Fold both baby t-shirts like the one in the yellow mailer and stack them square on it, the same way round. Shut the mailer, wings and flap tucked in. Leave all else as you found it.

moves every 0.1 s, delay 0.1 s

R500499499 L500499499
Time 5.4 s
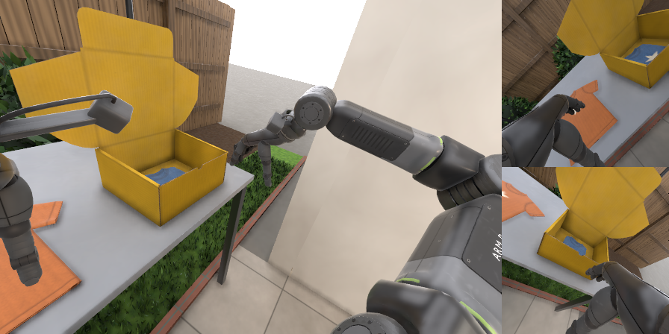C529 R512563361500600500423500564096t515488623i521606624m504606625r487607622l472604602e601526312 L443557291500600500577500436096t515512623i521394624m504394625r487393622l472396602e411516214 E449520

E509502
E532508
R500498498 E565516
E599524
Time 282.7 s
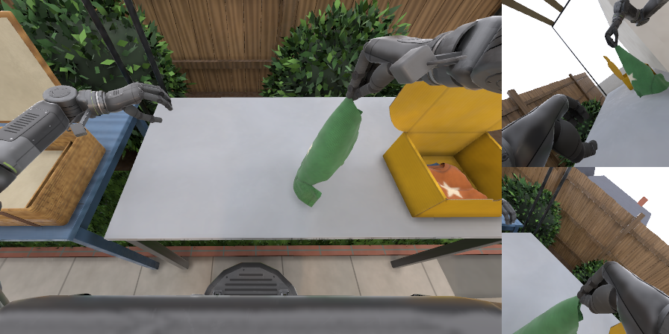C555 R550557335492595530475469592000t512544624i521547624m502550626r487547622l472549610e631538268 L434599370563574523430567474041t515482624i521425626m504425625r488425622l473423610e379572280 E500554

hold
hold
hold
hold
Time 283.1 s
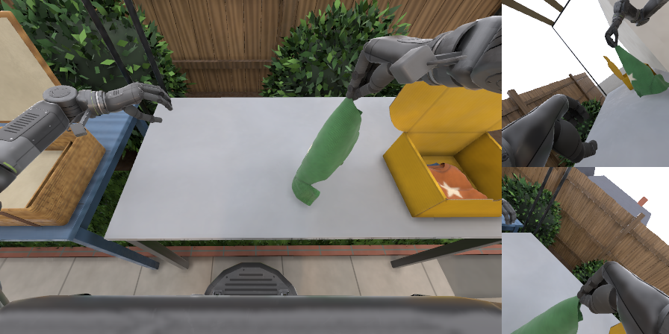C555 R550557335492595530475469592000t512544624i521547624m502550626r487547622l472549610e631538268 L434599370563574523430567474041t515482624i521425626m504425625r488425622l473423610e379572280 E500554

hold
hold
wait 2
R496505500499498500500 L499500495499499502500
R492511501498496499500 L498501490499499503500e494501490
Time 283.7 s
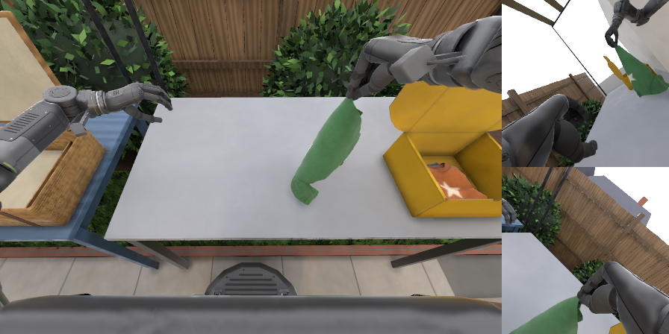C555 R550557335492595530475469592000t512544624i521547624m502550626r487547622l472549610e631538268 L434599370563574523430567474041t515482624i521425626m504425625r488425622l473423610e379572280 E500554

R490515502498496499500 L497502488499499503500e493502488
R489515503498496499500 L497503489498499504500e494501489
R488516503497495499500 L497502489498498504500
R488517504497495499500 L498502490499498504500
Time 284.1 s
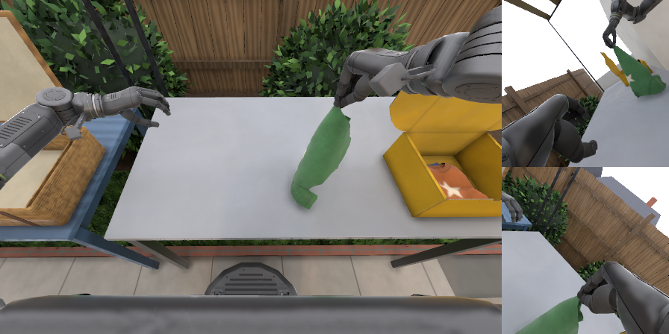C555 R545564337491596526469473591000t512544624i521547624m501550626r487547622l472549610e630539272 L433600365558578523427562471041t515482624i521425626m504425625r488425622l473423610e376572276 E500554

R487518504498495499500 L498502490499499504500
R485518505498495500500 L498502491498499504500e496500491
R483521506497494499500 L498502491498499503500
R482523508498494499500 L498502491499498503500
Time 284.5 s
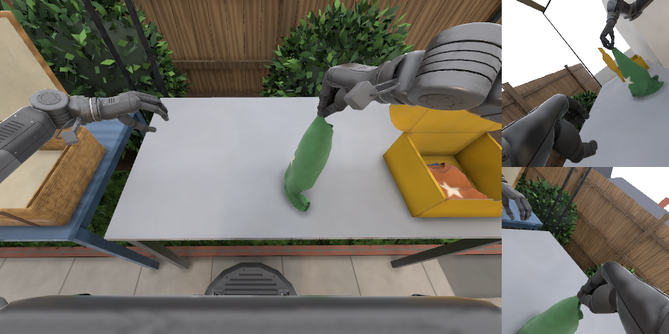C555 R539572339491597521461477589000t512544624i521547624m501550626r487547622l472549610e627541277 L431602361553582522424557468041t515482624i521425626m504425625r488425622l473423610e374571271 E500554

R480524509498494499500 L499502492499498504500
R478525510498493499500 L499502492498498504500
R476526512497493499500 L499502492498498504500
R475527513497493499500m504488493e481507524 L498502492498498504500
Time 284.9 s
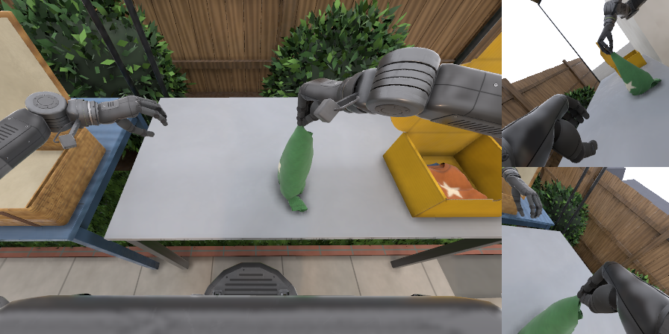C555 R530583343491598517452481586000t511545624i521547624m501550627r487547622l472549610e622545286 L431603358548585522423553465041t515482624i521425626m504425625r488425622l473423610e372570268 E500554

R474528514498493498500e480508524 L498503492498498504500
R474529514498493498500e477510524 L499503492498498504500
R473530514498493499500t507531484e475513523 L499503491498498504500
R472530514498494499500e474514522 L499503490499498504500
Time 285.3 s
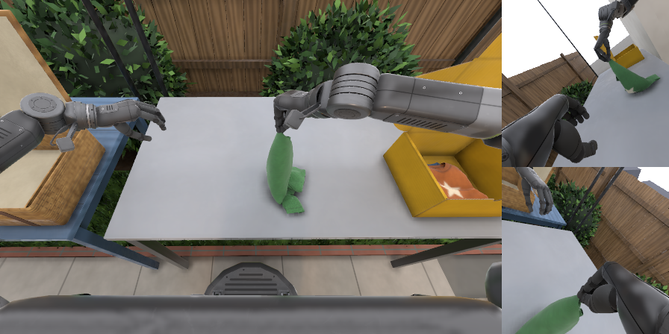C555 R519595349492599511443486581000t511545624i521547625m502551627r487547622l472549610e613548296 L430605355542588520421547461041t515482624i521425626m504425625r488425622l473423610e370567265 E500554

R471531515499494499500e471515522 L498504490498497504500
R470532515499494499500e469514521 L498504491498498504500
R470532515499495499500e468516519 L498504491498498504500
R471530515499495499500 L499504491498498504500
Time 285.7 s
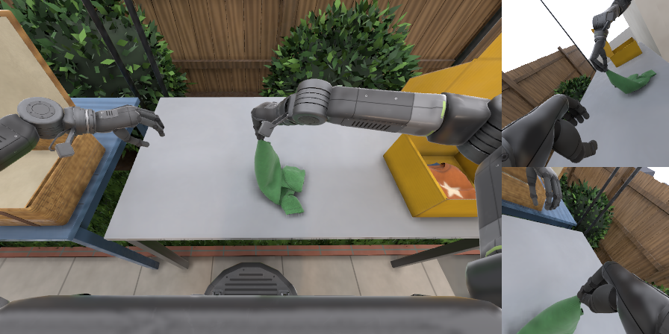C555 R506609355493599508436490576000t512545624i521547625m502551627r487547622l472549610e601554305 L428607351536591519419541457041t515482624i521425626m504425625r488425622l473423610e368565261 E500554

R471529515499495499500 L500504490498498504500
R473527514499495499500 L499503491498498504500
R475524513499495499500 L500503491498498504500
R477522512500496500500 L500503491498498503500
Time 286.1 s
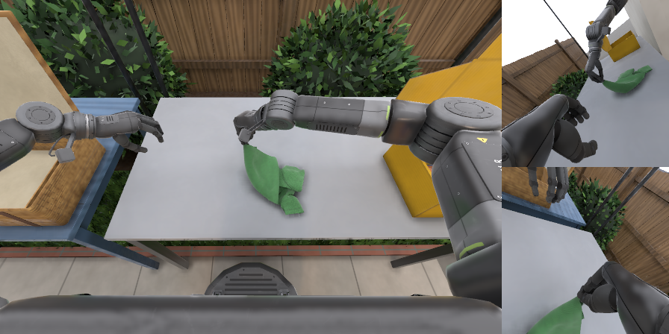C555 R494622362495600505430493571000t511546623i521547625m502552627r487547622l472549610e587561312 L427609348530594518419535453041t515482624i521425626m504425625r488425622l473423610e367563259 E500554

R478520511500497500500 L501502492498498502500
R479519510 L501502492499498502500
R479517510500498500500 L501502492499498503500
R481517509500498500500 L501502492499498503500
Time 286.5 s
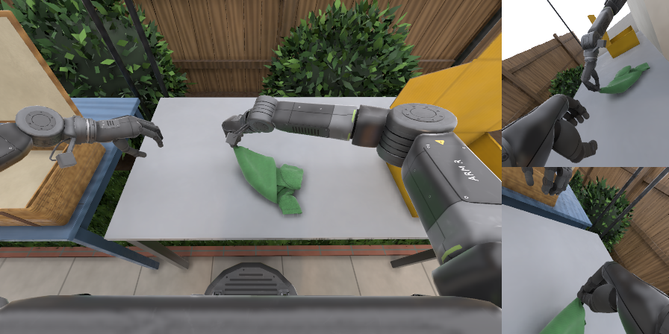C555 R484631367496600504427494568000t511546623i521547625m502552628r487547622l472549610e575566315 L427611345526595516419531450041t515482624i521425626m504425625r488425622l473423610e366561256 E500554

R483515508500498500500e473506503 L502501494499498502500
R484514508500498499500 L502502493498499502500
R484512508 L502502493499499502500
R485512507500499500500 L502501494499498502500
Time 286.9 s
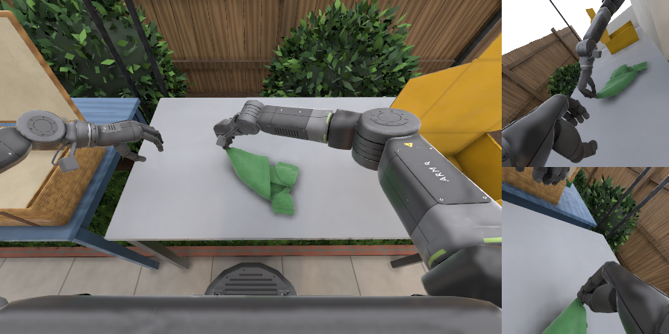C555 R476638371497600503425496566000t511547623i521547625m502552628r487547622l472549610e564569316 L427613342523596514419527448041t515482624i521425626m504425625r488425622l473423610e366560255 E500554

R485511507500498500500 L502501494499498502500
R487510506500498500500 L502500494499499502500
R492505503
hold
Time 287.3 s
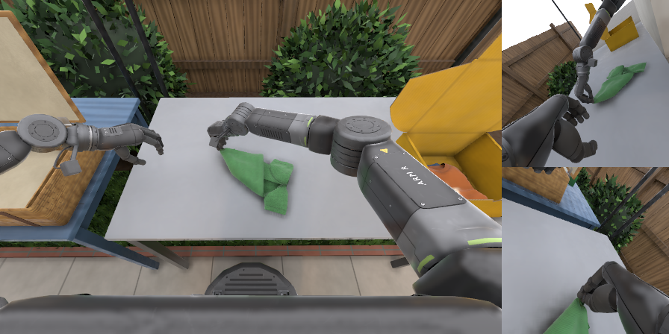C555 R471643373497600502423496564000t511547623i521547625m502552628r487547622l472549610e554573315 L427614340520597514420525446041t515482624i521425626m504425625r488425622l473423610e366559253 E500554

hold
hold
hold
hold
R498503501500500499500
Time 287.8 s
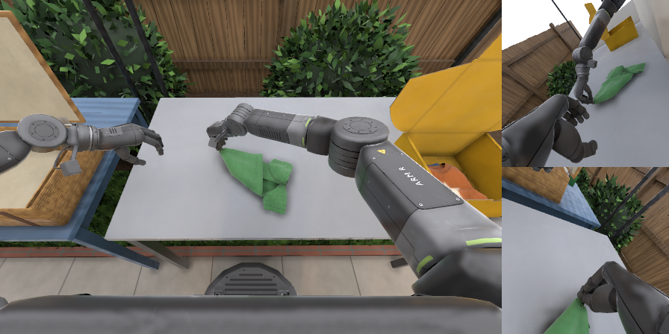C555 R470643374497600502423496564000t511547623i521547625m502552628r487547622l472549610e552574315 L428614340520597514420524446041t515482624i521425626m504425625r488425622l473423610e366559253 E500554

R496507503499500498500 L501499499
R494509504498500498500e479511495
R495509504e481511494
R497506501499500499500e487507496
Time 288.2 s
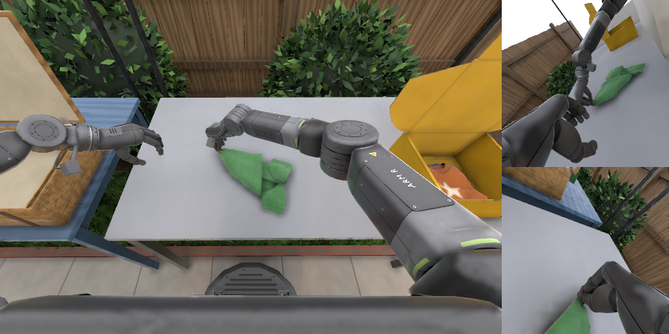C555 R469646375499600501423499564000t511547623i521547625m502552628r487547622l472549610e547576314 L427614340520597514420524446041t515482624i521425626m504425625r488425622l473423610e366559253 E500554

hold
hold
hold
hold
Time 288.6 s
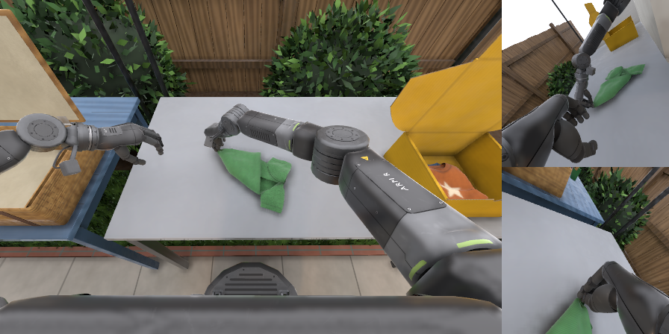C555 R468647376500600500423500564000t511547623i521547625m502552628r487547622l472549610e545577313 L428613340520597514420524446041t515482624i521425626m504425625r488425622l473423610e366559253 E500554

Rt508528485
R499498500t506516492i499496498m502494495r500506501l499505500
R499498501t504491500i501512501m501511500r499516501l498517501
R499497501t505480502i501522502m501518498r500524500l499524500
R499497501t504472502i501525500m502516499r500517500l500518500
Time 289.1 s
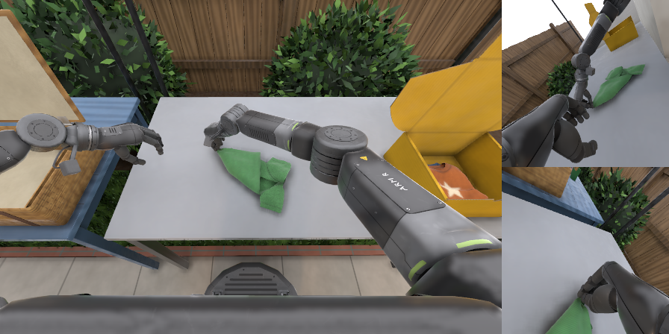C555 R467647376500600500423500564000t511547622i521549625m503555627r487553622l471554610e544577313 L428613340520597514420524446041t515482624i521425626m504425625r488425622l473423610e366559253 E500554

R499497501t502477501i499518499m501512498r501508499
R499497501t500488500i499508499m501507499r501506499l502506499
R499496501t500496500
R500490500m500502500r500504500
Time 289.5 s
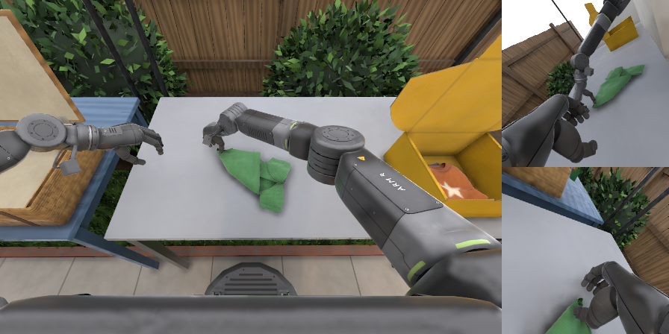C555 R467647377500600500423500564038t516520624i521574625m504572625r487570622l472573610e542577312 L428613340520597514420524446041t515482624i521425626m504425625r488425622l473423610e366559253 E500554

R501483500
R503478500
R503477500
R503479500
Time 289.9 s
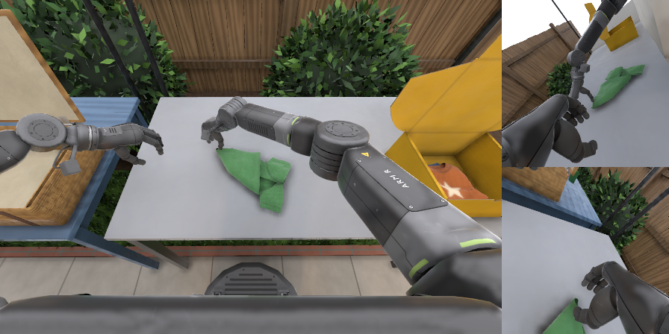C555 R466641377500600500423500564040t515519624i521574625m504574625r487574622l473576609e544574314 L428613340520597514420524446041t515482624i521425626m504425625r488425622l473423610e366559253 E500554

R503481499 L502499500
R505485499 L504501504499499501500
R506489500 L507503509499498502500
R508493499500501500500 L509504511498498502500
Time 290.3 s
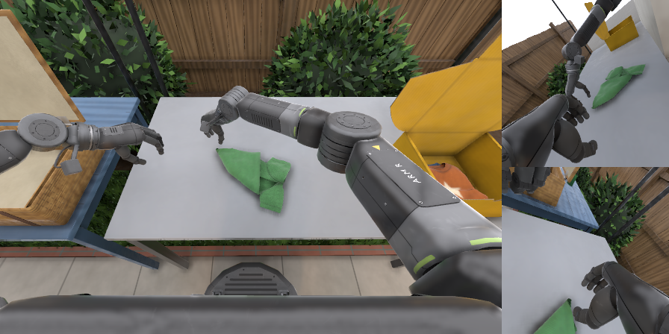C555 R467634377500600500423500564040t515519624i521574625m504574625r487574622l473576609e547570315 L428613340520597514420524445041t515482624i521425626m504425625r488425622l473423610e366559254 E500554

R512494499 L510504512498498502500
R516494498500501500500 L510505513499497502500
R520494497500502501500e520494503 L511505514499497503500
R524494496 L512506515498497503500
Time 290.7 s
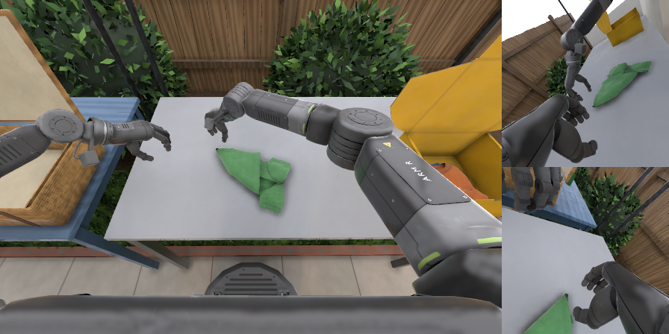C555 R472631377500600500424500565040t515519624i521574625m504574625r487574622l473576609e553569316 L431616346516598511421520442041t515482624i521425626m504425625r488425622l473423610e368563260 E500554

R528494496500501500500 L512506517498497503500
R531496496500501500500 L512507518498497503500
R534496495500502500500 L513507518498497504500e512505524
R537497494 L513507518498497504500e512503523
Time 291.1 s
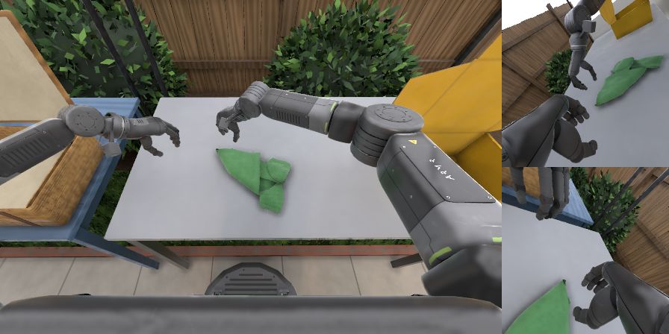C555 R483630376500600500426499567040t515519624i521574625m504574625r487574622l473576609e565567316 L436620353512599508423515438041t515482624i521425626m504425625r488425622l473423610e372567269 E500554

R538497494499501500500 L513507518498497503500
R539497494499501500500 L512507517498497503500
R539497494500501500500e532495491 L512507516498497503500
R539498494500501500500e531495490 L512506516498497503500
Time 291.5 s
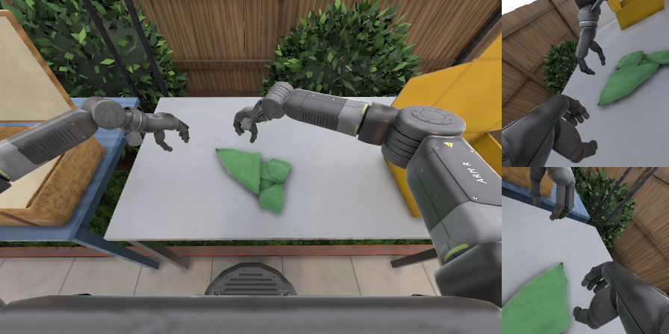C555 R498629374500600500427500568040t515519624i521574625m504574625r487574622l473576609e580566313 L440623361507600505425508434041t515482624i521425626m504425625r488425622l473423610e377568279 E500554

R538498494500501500500e529497489 L511505515498497503500
R538499494e529498487 L510505514498497503500
R538498494500501500500e527497487 L509504513499498502500
R537498494 L509504512499498502500
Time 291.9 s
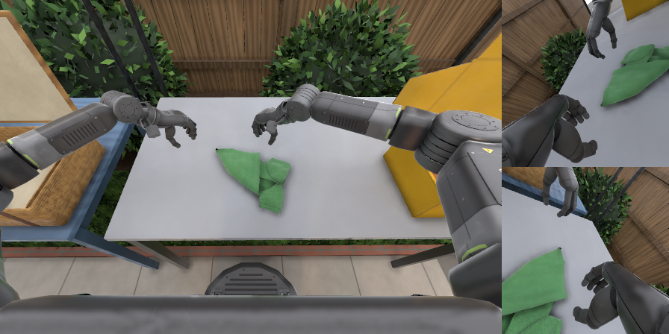C555 R512629372500600500428500569040t515519624i521574625m504574625r487574622l473576609e593565308 L444626367503600502428503431041t515482624i521425626m504425625r488425622l473423610e383570286 E500554

R533499494499501500500 L508504510499498502500
R521499496 L505502506
hold
hold
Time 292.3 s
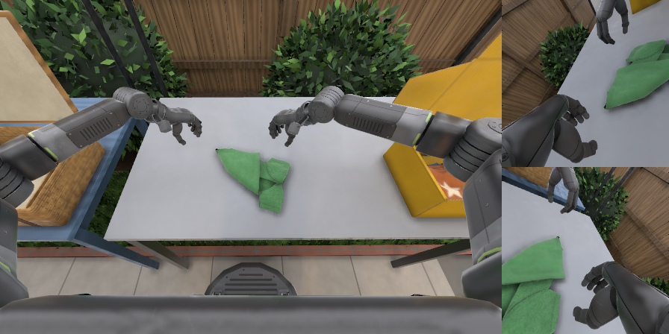C555 R527628370500600500429500570040t515519624i521574625m504574625r487574622l473576609e602564303 L447628372500600500430500429041t515482624i521425626m504425625r488425622l473423610e387571291 E500554

hold
hold
hold
R501499499 L500499498
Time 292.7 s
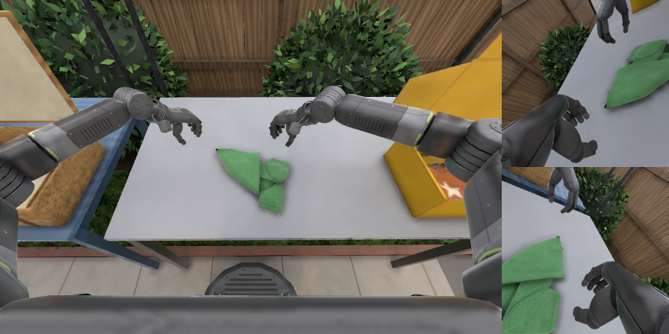C555 R527628370500600500429500570040t515519624i521574625m504574625r487574622l473576609e602564303 L447628372500600500430500429041t515482624i521425626m504425625r488425622l473423610e388571291 E500554

hold
hold
hold
R495501500499505499500t500506500i500496500m500495500r500495500l500495500
R489503502498509499500
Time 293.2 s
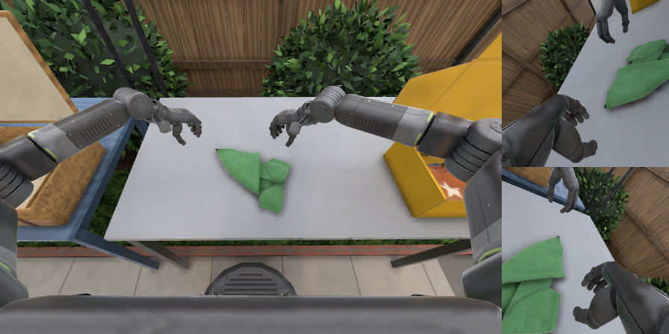C555 R527628370500600500429500570040t515519624i521574625m504574625r487574622l473576609e602564303 L447629372500600500430500429041t515482624i521425626m504425625r488425622l473423610e387571291 E500554

R485504502497511498500i500496500
R486504502497512498500t500504499m500499500
R486505503497513498500t500510497i500495499m500498499
R486507502496513498500t500501500i500499500m499500500
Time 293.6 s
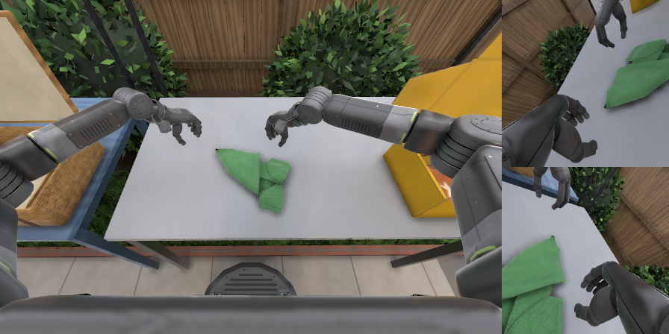C555 R523630371502600496438504579030t516525624i521570625m504570625r487570621l473572609e596565306 L447629372500600500430500429041t515482624i521425626m504425625r488425622l473423610e387571291 E500554

R485508502496514497500t500504500i500498500m500499500
R485509502496515497500t499494502i500502501m500500501e475501511
R486510502495516497500
R487510503495517498500
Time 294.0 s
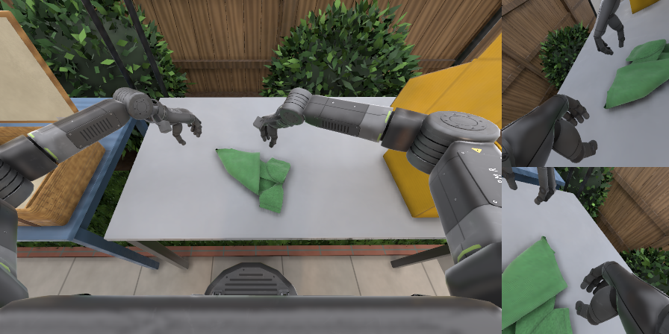C555 R516634372504599488458512590024t515529624i521568625m504569625r487569621l473572609e587566310 L447629372500600500430500429041t515482624i521425626m504425625r488425622l473423610e387571291 E500554

R487512502495516498500
R488513502496515498500
R490515501496514499500
R491516500497512499500
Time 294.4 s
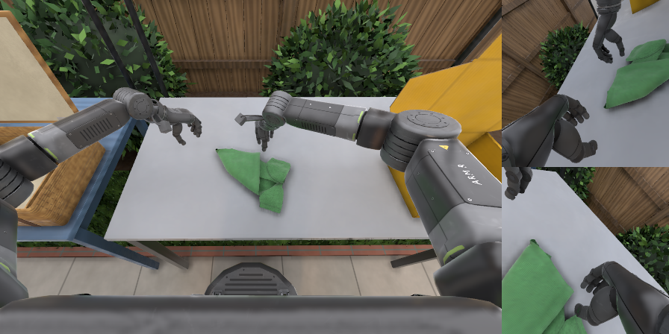C555 R510640373503598480481520596029t515525625i521569626m504569625r487569621l473572609e576569313 L447629372500600500430500429041t515482624i521425626m504425625r488425622l473423610e388571291 E500554

R493516500497511499500
R495514500497510500500
R498511499498506500500
R500509499499502500500
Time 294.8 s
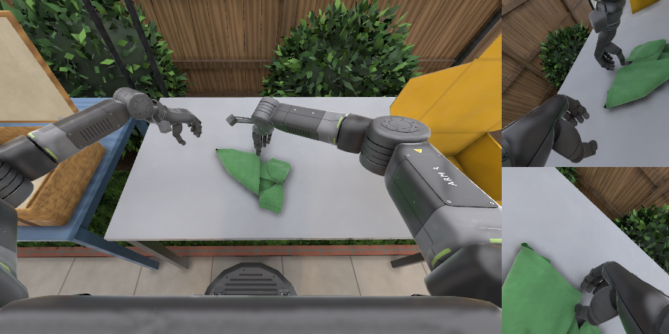C555 R507646373500597475498525597029t515525625i521569626m504569625r487569621l473572609e568573314 L447629372500600500430500429041t515482624i521425626m504425625r488425622l473423610e388571291 E500554

R501507499
R501506499
R501506499501500500500
R501505499
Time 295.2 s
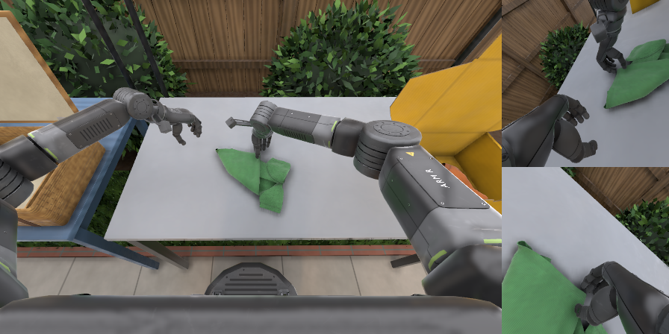C555 R507650373500596474499526596029t515525625i521569626m504569625r487569621l473572609e566575314 L447629372500600500430500429041t515482624i521425626m504425625r488425622l473423610e388571291 E500554

hold
R501500499
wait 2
R501500498t500507500i500495500m500495500r500495500l500495500
R501500497501500500500
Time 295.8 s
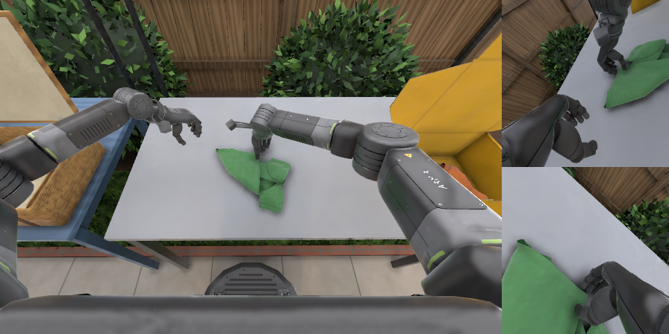C555 R506652374500597474499526597029t515525625i521568625m504569625r487569621l473571609e566576313 L447629372500600500430500429041t515482624i521425626m504425625r488425622l473423610e388571291 E500554

R501500496502500500500t500507500i500495500m500494500r500495500l500495500
R501499496502500500500t500506500i500495500m500494500r500495500l500495500
R501498496502500500500t500506500i500495500m500494500r500495500l500495500e503497501 L501498499
R501498497502500500500t500506500i500494500m500494500r500495500l500495500
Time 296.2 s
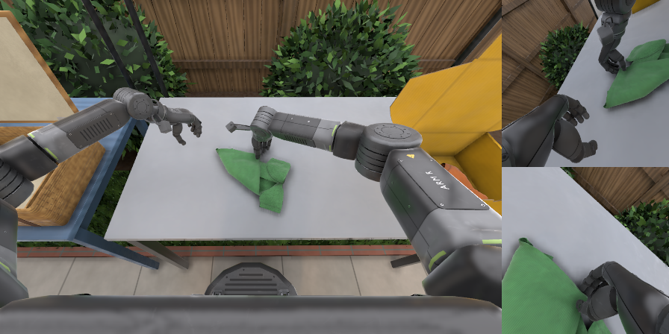C555 R507652372500597477500523597013t515533625i521562626m504561626r487563622l473565609e567576313 L447629372500600500430500429041t515482624i521425626m504425625r488425622l473423610e388571291 E500554

R501498497502500500500t500506500i500494500m500494500r500495500l500495500
R500499496502500500500t500506500i500494500m500494500r500495500l500495500
R501499496502500500500t500506500i500494500m500494500r500495500l500495500
R501499497502500500500t500507499i500494499m500494499r500495500l500495500
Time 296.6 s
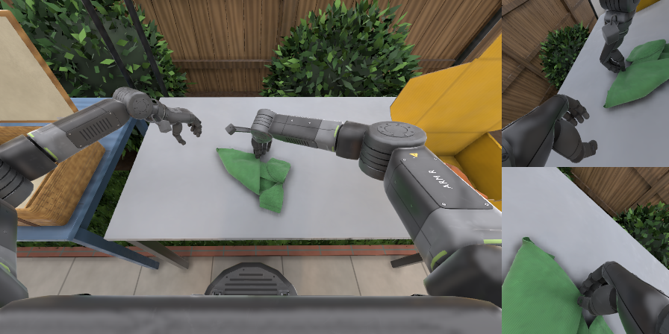C555 R506652371500598479500521598001t515539625i521556626m504555626r487557622l473559609e569575313 L447628372500600500430500429041t515482624i521425626m504425625r488425622l473423610e388571291 E500554

R501499497502500500500t500507499i500493498m500494499r500495500l500495500
R501499497502500500500t501509497i500494498m500497498r500493500l500493500
R501499497t502521492i499488496m501494497
Rt504532485i498482493m501491495
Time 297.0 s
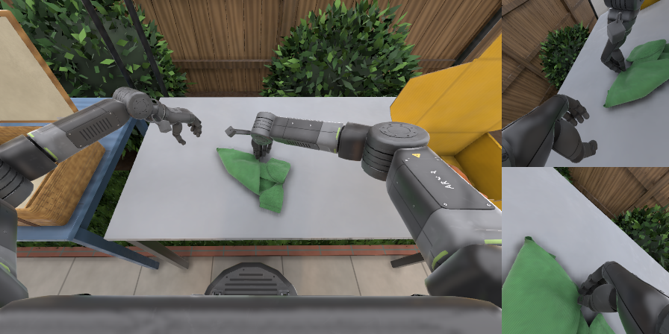C555 R507652371500598482500518598000t515540626i521553626m504551626r487550622l472551609e570575313 L447628372500600500430500429041t515482624i521425626m504425625r488425622l473423610e388571291 E500554

Rt504536482i498480491m501490495
hold
hold
hold
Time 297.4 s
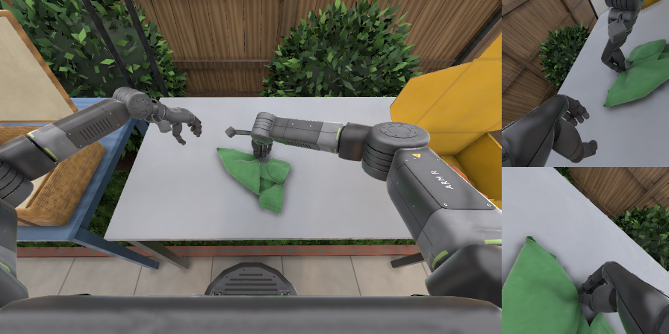C555 R507652370500598482500518598000t514543625i521552626m504551626r487547622l472549609e570575313 L447628372500600500430500429041t515482624i521425626m504425625r488425622l473423610e388571291 E500554

R501492499502500500500
R500485497503500500500
R500480496504500500500
R500479495505500500500
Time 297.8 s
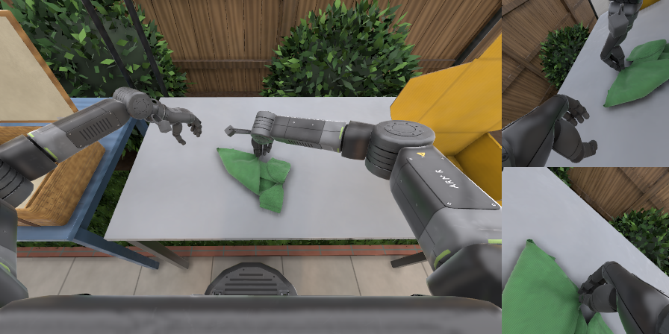C555 R506648370500599485500515599000t514544625i521553626m504552626r487547622l472549609e572574313 L447628372500600500430500429041t515482624i521425626m504425625r488425622l473423610e388571291 E500554

R500478495505499501500
R500479493505498501500e510488501
R498478492506496501500
R498478490506495500500
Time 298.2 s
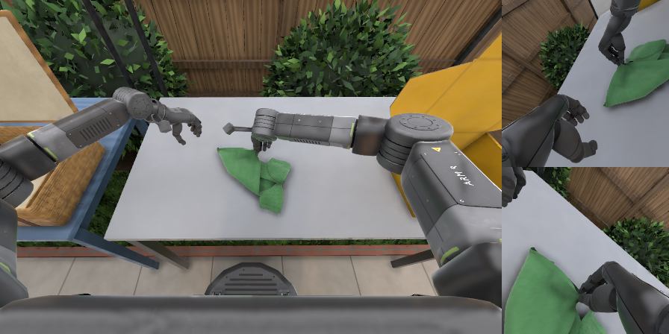C555 R506640369500600492498508600000t514544625i521553626m504552626r487547622l472549609e576570313 L447628372500600500430500429041t515482624i521425626m504425625r488425622l473423610e388571291 E500554

R497478489506494500500
R497480488506494501500
R496483487506494501500
R496485488505495500500
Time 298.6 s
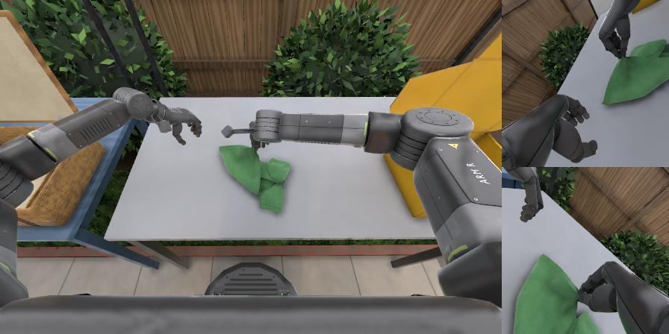C555 R504632365499600501490499600000t514544625i521553626m504552626r487547622l472549609e581566313 L447628372500600500430500429041t515482624i521425626m504425625r488425622l473423610e388571291 E500554

R496486489504495500500
R497488489504496501500
R499493493m501489494
R500498497501499500500
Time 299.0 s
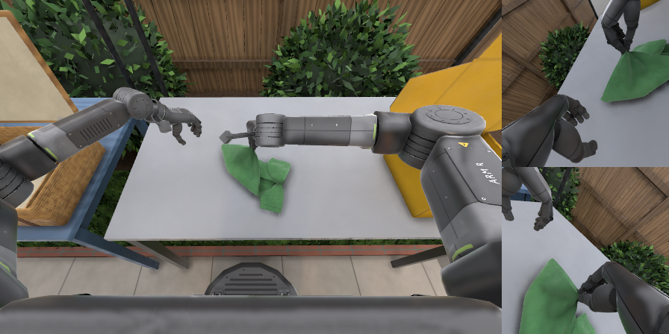C555 R503626361498600508483492598000t514544624i521553626m504552626r487547622l472549609e584565312 L447628372500600500430500429041t515482624i521425626m504425625r488425622l473423610e388571291 E500554

hold
hold
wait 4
R501498498
R498494495500498500500 L499498501
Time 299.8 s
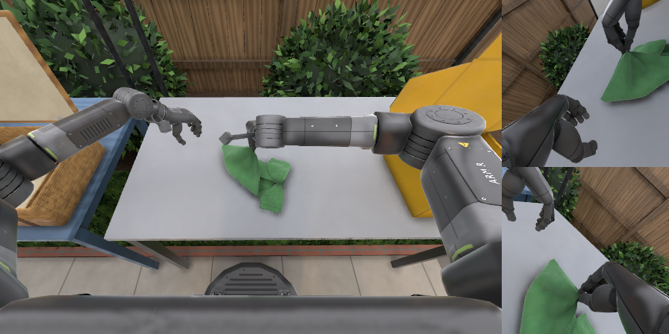C555 R502626360498600509482491598000t514544624i521553626m503552626r487547622l472549609e584565312 L447628372500600500430500429041t515482624i521425626m504425625r488425622l473423610e388571291 E500554

R495490491501496501500 L498498502
R493488488502494501500e502493501 L498498503500501500500
R493489488502494501500e502492501 L498498504
R492489487502494501500 L497497505500501501500
